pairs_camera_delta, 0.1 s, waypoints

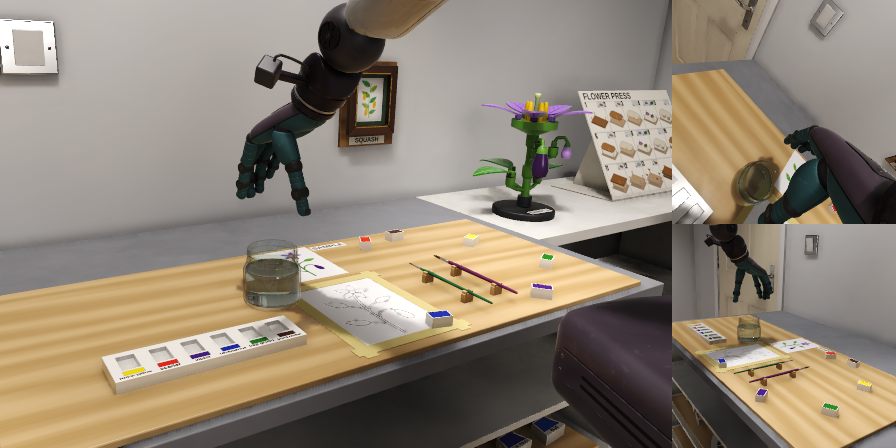R -84 -35 807, -4 96 28, -74 -22 64, 96, tips 15 -11 123, 21 105 125, 4 106 125, -13 106 122, -28 103 103. Base. Camera 359, 4 -96 -28

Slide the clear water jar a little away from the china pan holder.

position x=-1 y=+17 z=+5 rotation rx=+0.0 ry=+0.1 rz=-0.4 grip=-2 thumb thumb_x=+0 thumb_y=+4 thumb_z=+1 index index_x=+0 index_y=-4 index_z=+1 middle middle_x=+0 middle_y=-5 middle_z=+0 ring ring_x=+0 ring_y=-4 ring_z=+0 little little_x=+0 little_y=-2 little_z=+2 | base forward=-1 left=+0 turn_left=+0.0
